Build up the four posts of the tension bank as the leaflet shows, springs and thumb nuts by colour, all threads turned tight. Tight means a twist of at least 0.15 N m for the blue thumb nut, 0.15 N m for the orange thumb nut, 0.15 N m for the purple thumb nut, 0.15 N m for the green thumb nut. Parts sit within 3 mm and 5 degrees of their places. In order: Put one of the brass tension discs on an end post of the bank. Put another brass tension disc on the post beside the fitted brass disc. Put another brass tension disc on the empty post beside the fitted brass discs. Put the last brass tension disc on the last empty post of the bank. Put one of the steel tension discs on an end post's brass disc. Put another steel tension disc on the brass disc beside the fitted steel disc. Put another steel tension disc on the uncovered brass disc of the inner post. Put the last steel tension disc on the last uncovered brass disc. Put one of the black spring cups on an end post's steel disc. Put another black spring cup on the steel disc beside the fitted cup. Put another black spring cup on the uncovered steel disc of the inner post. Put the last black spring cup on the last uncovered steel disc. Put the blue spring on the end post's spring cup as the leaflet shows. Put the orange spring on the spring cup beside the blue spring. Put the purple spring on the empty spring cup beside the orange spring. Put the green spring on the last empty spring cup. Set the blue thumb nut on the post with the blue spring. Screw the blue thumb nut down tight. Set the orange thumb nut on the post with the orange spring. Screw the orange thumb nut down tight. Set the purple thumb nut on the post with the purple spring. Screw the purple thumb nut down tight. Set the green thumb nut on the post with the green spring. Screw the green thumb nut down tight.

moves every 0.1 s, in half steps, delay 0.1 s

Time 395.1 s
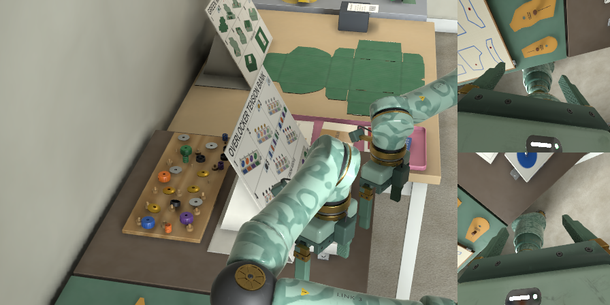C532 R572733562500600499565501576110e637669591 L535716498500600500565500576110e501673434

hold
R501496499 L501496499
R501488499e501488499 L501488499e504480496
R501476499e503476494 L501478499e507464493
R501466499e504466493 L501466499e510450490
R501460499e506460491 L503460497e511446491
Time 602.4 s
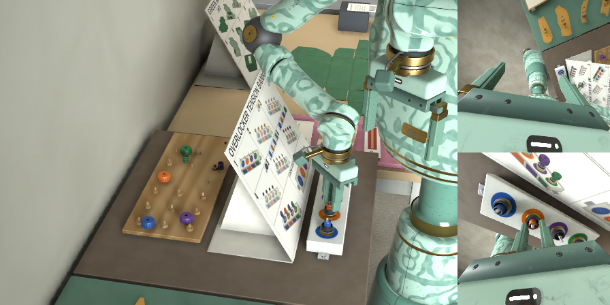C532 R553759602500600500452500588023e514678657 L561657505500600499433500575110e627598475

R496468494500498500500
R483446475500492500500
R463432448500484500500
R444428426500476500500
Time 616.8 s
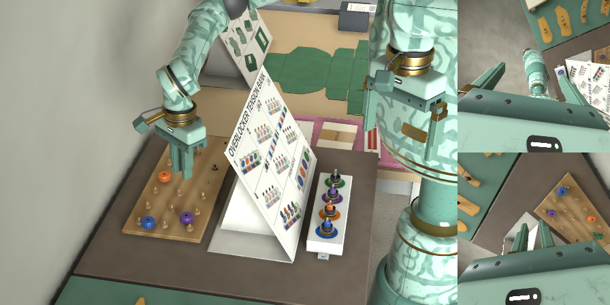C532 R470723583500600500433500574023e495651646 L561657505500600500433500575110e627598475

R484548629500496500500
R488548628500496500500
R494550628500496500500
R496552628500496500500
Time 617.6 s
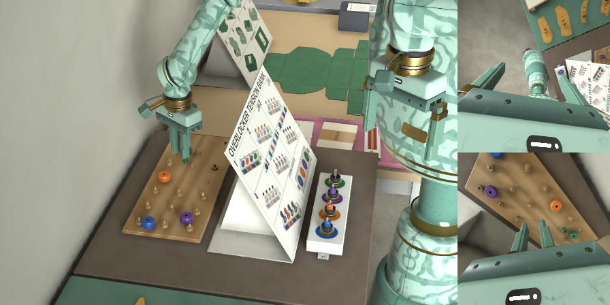C532 R465746640500600500429500571023e506646679 L561657505500600500433500575110e627598475

R501560618
R501560608502498500500
R501554586
R503546554500498502500
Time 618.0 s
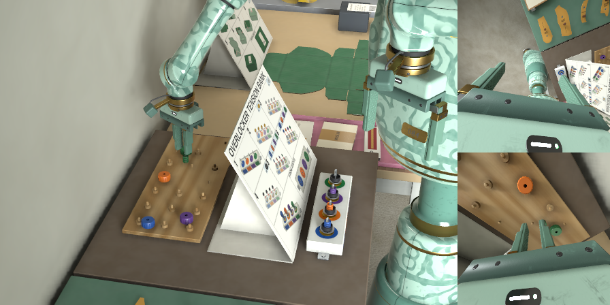C532 R465757660500600500428500569023e508648681 L561657506500600500433500575110e627598475

R502530528
hold
R500502502
hold
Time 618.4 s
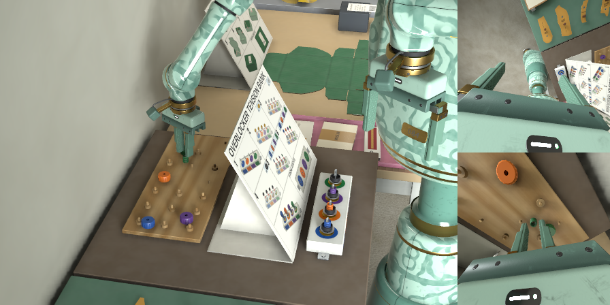C532 R465762666500600500427500569023e510652681 L561657505500600500433500575110e627598475

hold
R502510500
R502520500
R502522500
R502514500
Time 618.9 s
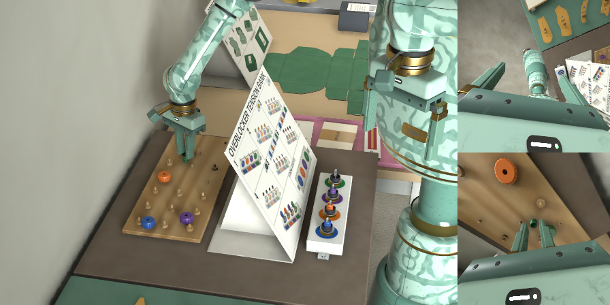C532 R466765666500600500427500569023e510654680 L561657505500600499433500575110e627598475

R502508500
hold
hold
hold
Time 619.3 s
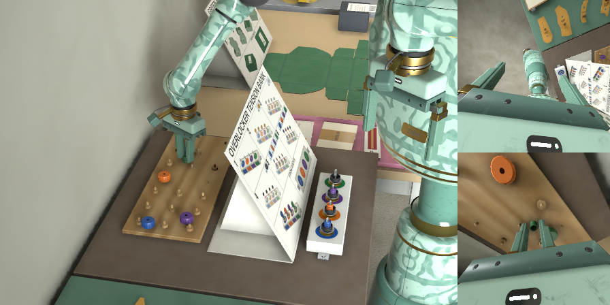C532 R466767666500600500428500569023e510656678 L561657505500600499433500575110e627598475

R500498500500500500486
hold
hold
hold
R502488500
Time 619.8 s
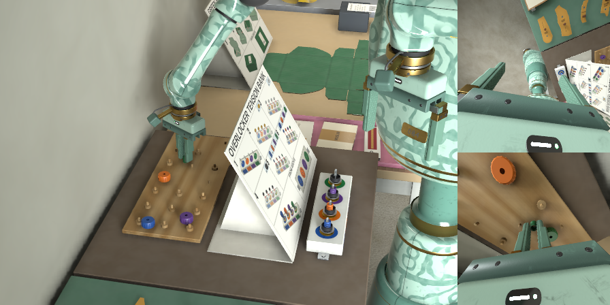C532 R466767666500600500428500569015e510656678 L561657505500600499433500575110e627598475

R502466500
R501444484500500500504
R501430452
R501426420500502498500
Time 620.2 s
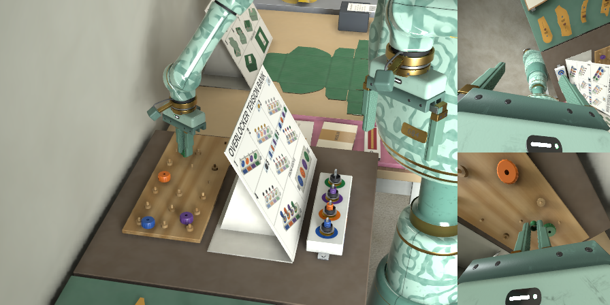C532 R466759663499600500427500569015e509648682 L561657506500600499433500575110e627598475

R502428396
R501434380500504500500
R502440374
R504444372500504500500
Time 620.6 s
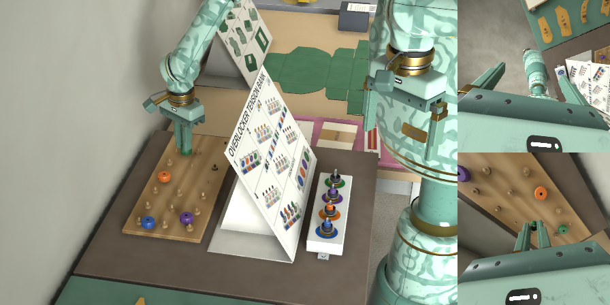C532 R466744641500600500429500570015e506645680 L561657505500600499433500575110e627598475

R506448372e473514450
R506450370500504500500
R506452370
R510452370500504500500
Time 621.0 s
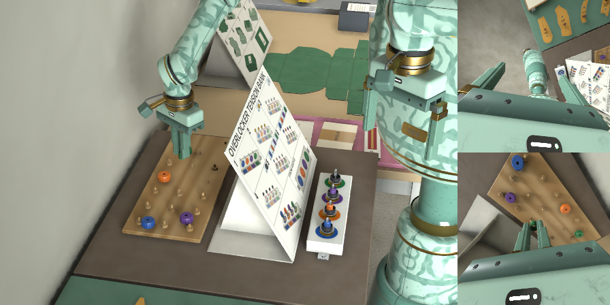C532 R467735618500600500430500572015e502647672 L561657506500600499433500575110e627598475

R512452370500504500500
R514454371500504500500
R518454371500504500500
R526456373498504502500
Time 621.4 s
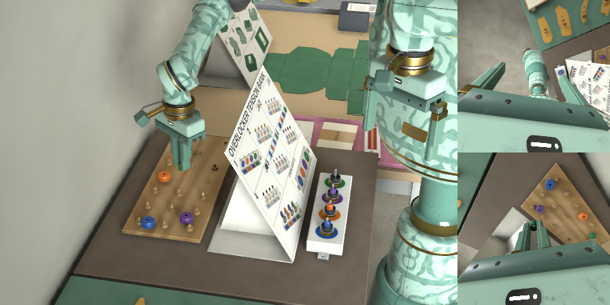C532 R470724587500600501433500574015e496651649 L561657505500600499433501575110e627598475

R537458378498504502500
R561464391
R588472411500504500500
R610486441500504500500
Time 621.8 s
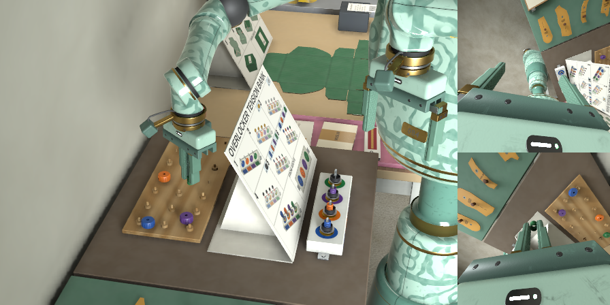C532 R480715563500600500434500575015e494651632 L561657505500600499433500575110e627598475

R626500472498504500500
R630514508498504500500
R624524544500504498500
R610532571500504498500
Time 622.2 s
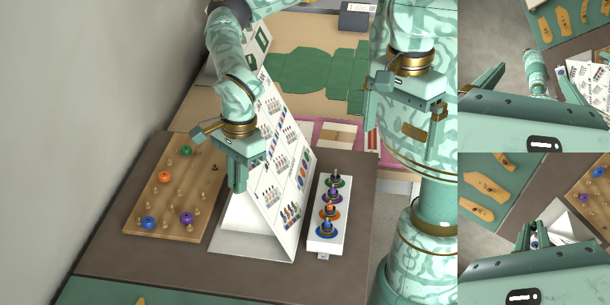C532 R502716558499600500436500577015e495653630 L561657505500600500433500575110e627598475

R599538588500504498500
R590542600500504498500
R584542607500504498500
R577544611500504498500
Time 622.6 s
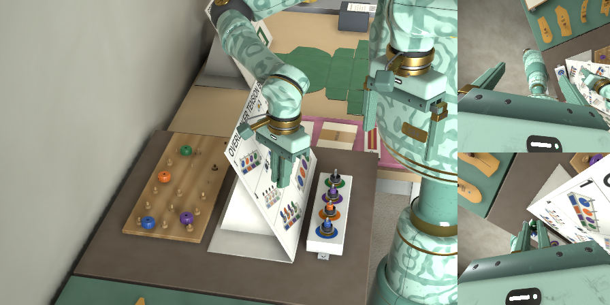C532 R525724577499600499439500579015e498658645 L561657505500600500433500575110e627598475

R573544611500504498500
R571544611502504498500
R569544612
R565546612500504500500
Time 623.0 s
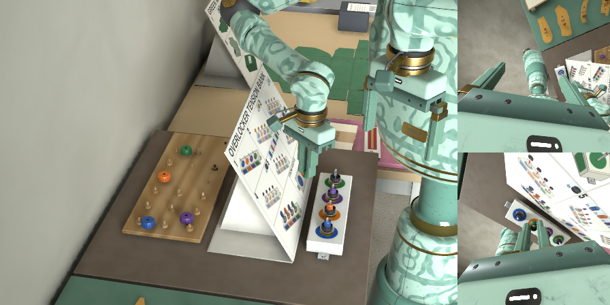C532 R540734600500600500441500581015e504662662 L561657505500600500433500575110e627598475

R563548614
R561548610500502500500e532494564
R556548602
R543544581500502500500
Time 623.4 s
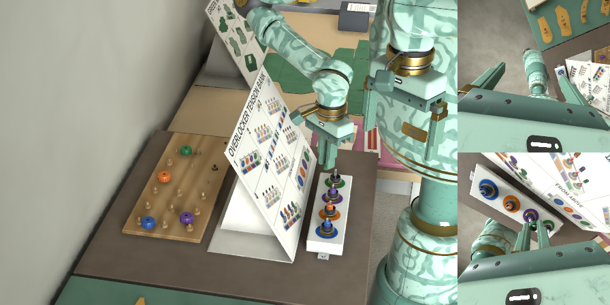C532 R552743621500600500443500582015e510661673 L561657506500600500433500575110e627598475

R529538556
R516526529
R505512510
hold
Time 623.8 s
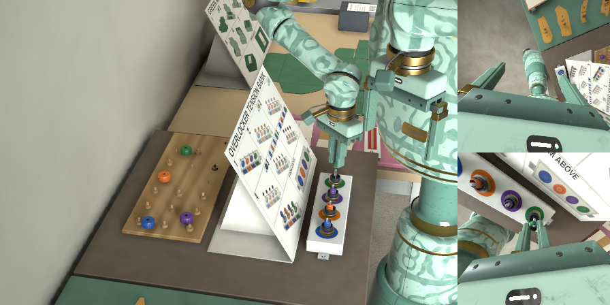C532 R559751634500600500443500582015e514662679 L561657506500600500433500575110e627598475

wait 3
R500500500
R500500502
R500504502
R500508502
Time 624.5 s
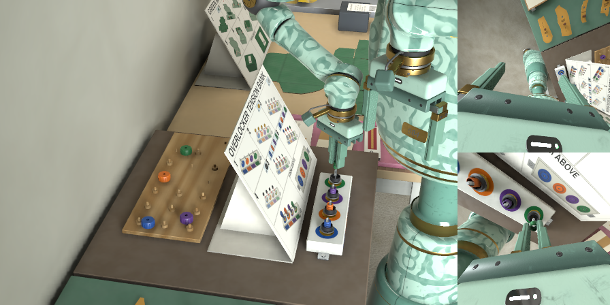C532 R559751634500600500443500582015e514662679 L561657505500600499433500575110e627598475

R502510500
R502508498
R500508500
R500510500
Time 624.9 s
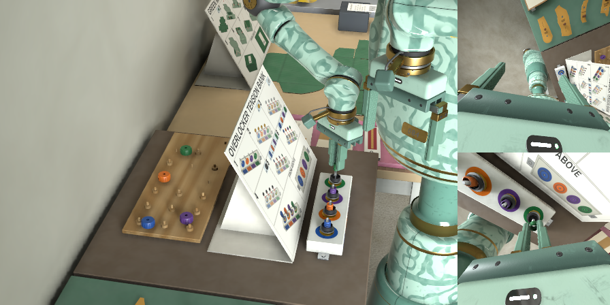C532 R559753634500600500443500582015e515663679 L561657505500600499433500575110e627598475

R500510500
R500510500
R500510500
R500510500
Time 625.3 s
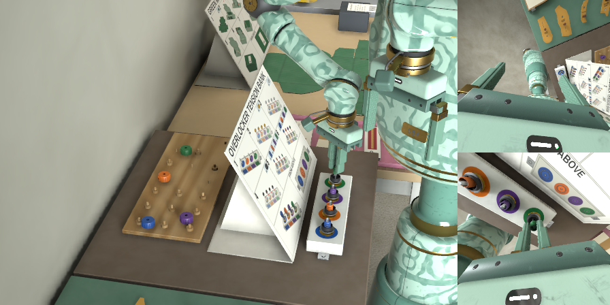C532 R559755634500600500443500582015e515664678 L561657505500600499433500575110e627598475

R502508500
R502508500
R500510502
R500510502
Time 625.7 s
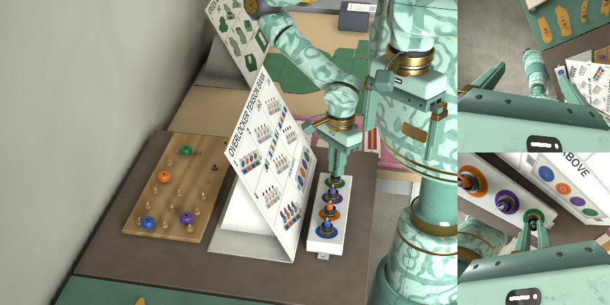C532 R559757634500600500443500582015e515665678 L561657505500600499433500575110e627598475

R500508500
hold
R500500500
hold
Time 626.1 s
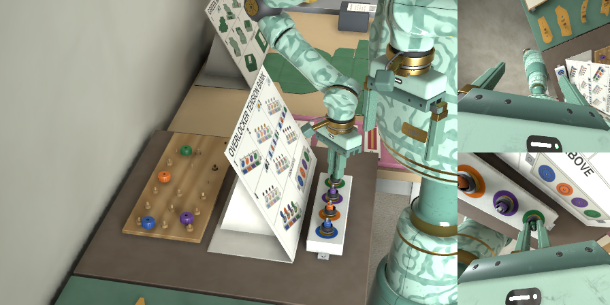C532 R559759634500600500443500582015e515666677 L561657505500600499433500575110e627598475

hold
R500500500500500500523
hold
hold
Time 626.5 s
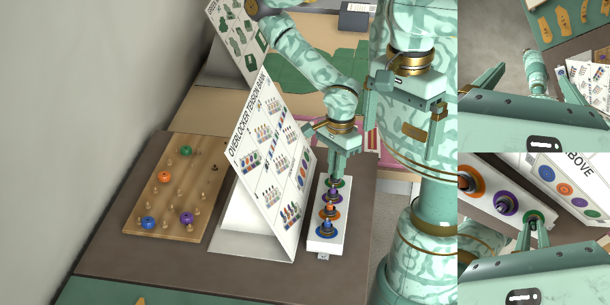C532 R559759634500600500443500582018e515666677 L561657505500600499433500575110e627598475

hold
R500488498
R498470496500498500500
R487456477500494500500
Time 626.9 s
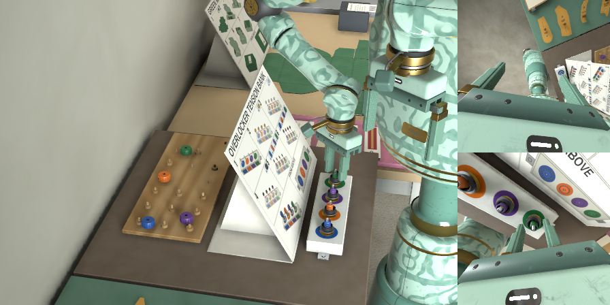C532 R559758634500600500443500582038e515665677 L561657505500600499433500575110e627598475

R473448448500490500500e473486478
R459442423500484500500
R450440407500478500500
R446442401502474500500
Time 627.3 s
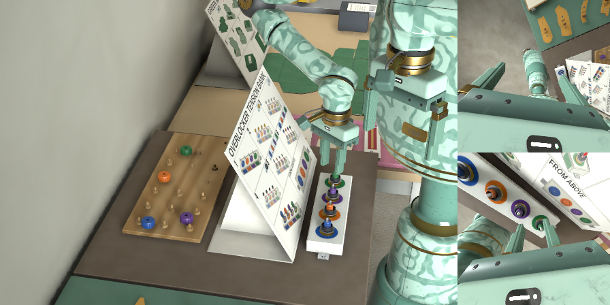C532 R552746622500600500436500577038e509662672 L561657505500600499433500575110e627598475

R444446398502472500500
R442446398500470500500
R440448398500466500500
R438450398500464500500
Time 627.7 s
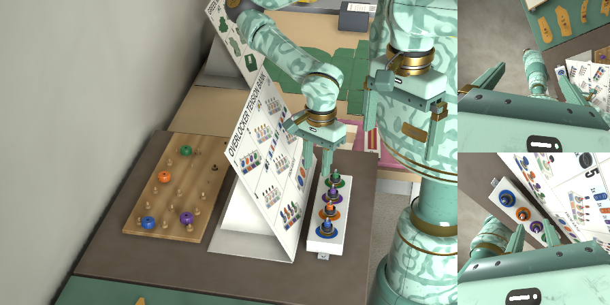C532 R540734601500600500421500562038e501660657 L561657505500600499433500575110e627598475

R436450398500464500500e467472422
R432452400500464500500
R430454404500462500500
R424456407500462500500
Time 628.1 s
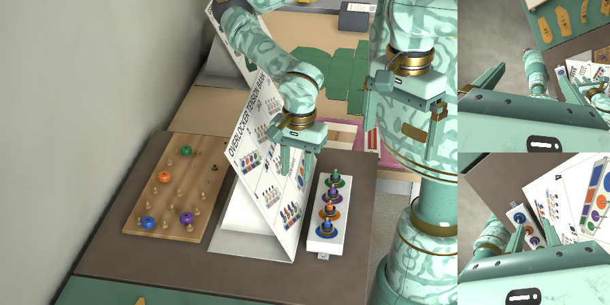C532 R528725582500600500409500542038e497656645 L561657505500600499433500575110e627598475

R417460411500460500500
R407466418500460500500
R396474432500460502500
R384486457500460502500
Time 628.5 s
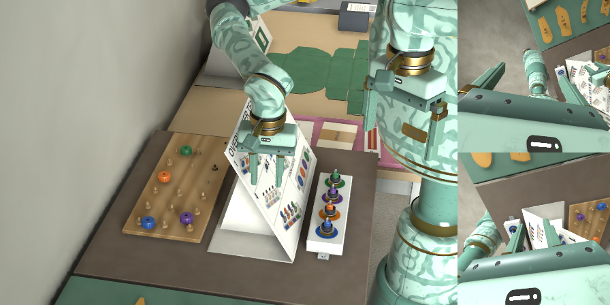C532 R511717563501600500401501514038e494651632 L561657505500600499433500575110e627598475

R377502484500460502500
R375514512498460500500
R380524537500460500500
R388534557500462502500
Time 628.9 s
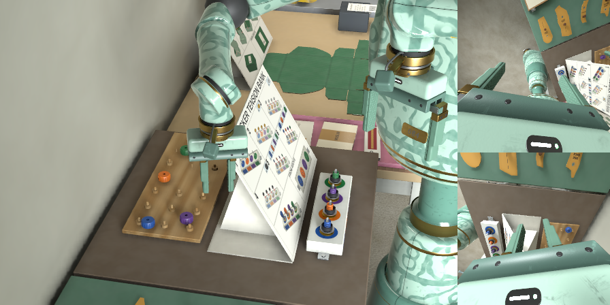C532 R483717559501600500402501482038e494650630 L561657505500600499433500575110e627598475

R401546574500464502500
R413556585500466502500
R422564593500468502500
R432570596500470502500
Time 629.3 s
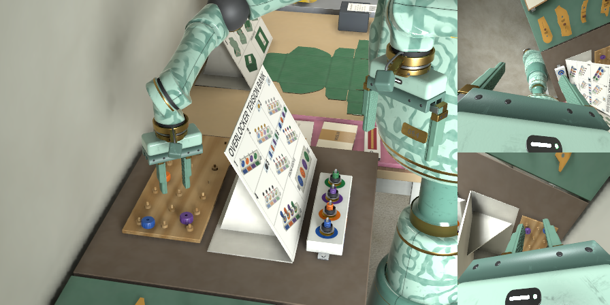C532 R465725571501600500408501460038e495653634 L561657505500600500433500575110e627598475

R438574596500472502500
R446578591502474502500
R455580579502478502500
R468574560502484502500
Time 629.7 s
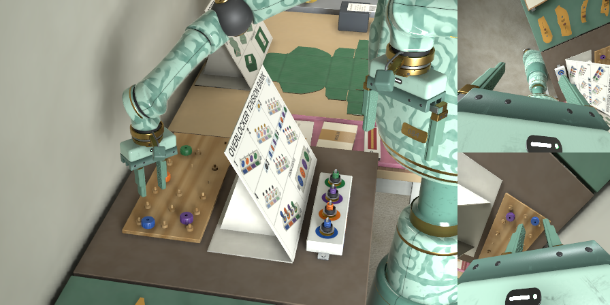C532 R452739589501600500418501442038e497658639 L561657505500600499433500575110e627598475

R482558539500490502500
R493538522500494502500
hold
R500504504
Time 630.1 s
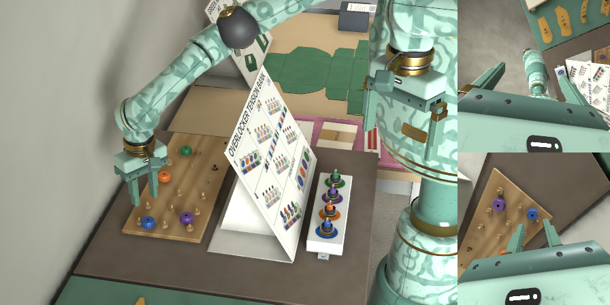C532 R447751598501600499424500435038e500663635 L561657505500600499433500575110e627598475

R500500502502500502500
hold
hold
R500498500 L502502500
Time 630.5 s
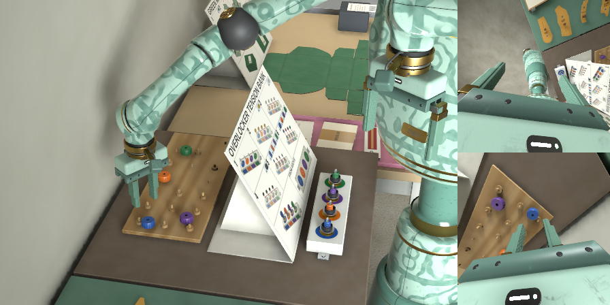C532 R447752598500600500424500435038e500664635 L561657505500600499433500575110e627598475

Re496502508 L502508500e500508500
R500498500e493506518 L500516500e498518500
Re490512525 L500524500e498528498
Re490516527 L500530500e498532498
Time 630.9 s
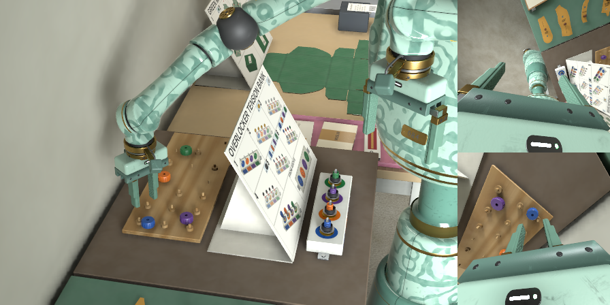C532 R447752598500600500424500435038e499664636 L561659505500600500433500575110e627600474

Re490518527 L502536500e498538498
Re488518527 L502538500e498538498
Re491518523 L500536502e498538498
Re493518520 L500532502e498534498
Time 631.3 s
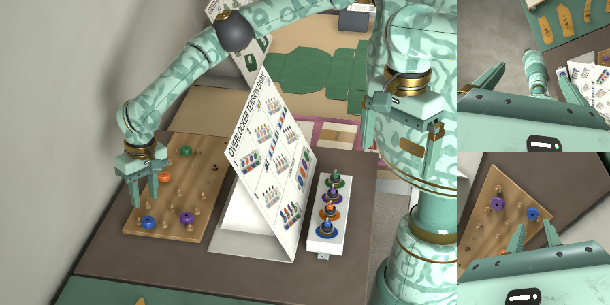C532 R447752598500600500424500435038e497668642 L561667505500600499433500575110e627608474

R500500500e495516514 L500526502e498528498
Re495512510 L502520500e500520498
Le500512498
hold
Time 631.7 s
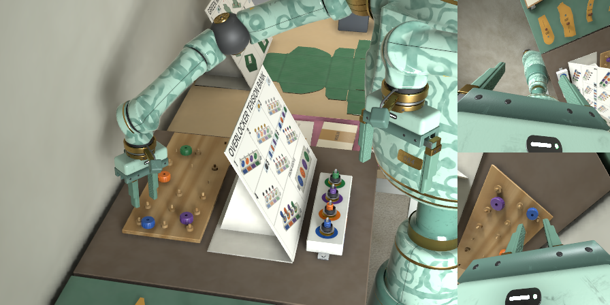C532 R447752598500600500424500435038e496671645 L561672505500600500433500575110e627614473

hold
hold
hold
R502506500
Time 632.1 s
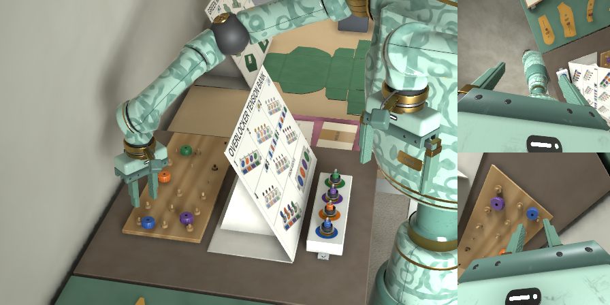C532 R447752598500600500424500435038e496671645 L561673505500600500433500575110e627614473

R506540500
R508572500
R508572500
R504550500
